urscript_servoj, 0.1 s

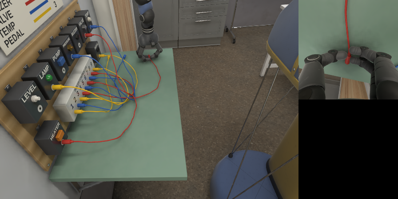R joints 98 64 -124 111 -66 -12 118, 632 -496 802, 4 -10 -99, 95 30 1, 4, tips 0 -14 157, 15 11 158, -15 15 159. Torso joints 728. Base. Camera 534 523 1410, 10 -73 -67, -99 -4 -9
servoj([1.7157, 1.1160, -2.1620, 1.9416, -1.1601, -0.2032, 2.0598])
rq_move(248)
set_thumb([0.000, -0.014, 0.157])
set_index([0.015, 0.011, 0.158])
set_middle([-0.015, 0.015, 0.159])
set_torso([0.728])
set_base([0.000, 0.000, 0.0000])

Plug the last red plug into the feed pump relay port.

servoj([1.7302, 1.1223, -2.1531, 1.9522, -1.1808, -0.1950, 2.0652])
rq_move(255)
set_thumb([0.000, -0.005, 0.152])
set_index([0.015, 0.006, 0.155])
set_middle([-0.015, 0.005, 0.156])
set_base([0.000, 0.000, 0.0003])
